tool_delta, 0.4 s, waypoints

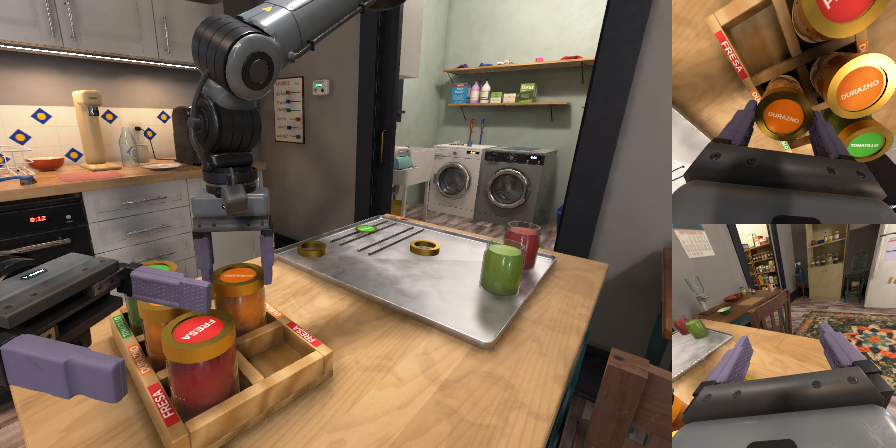R -134 158 229, 98 10 -18, -18 0 -98, 94. L -137 219 451, 0 100 0, -99 0 -14, 72. Base. Camera 330, 0 30 95, 100 -1 0

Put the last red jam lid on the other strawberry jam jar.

R500500500 L500500500500500500515
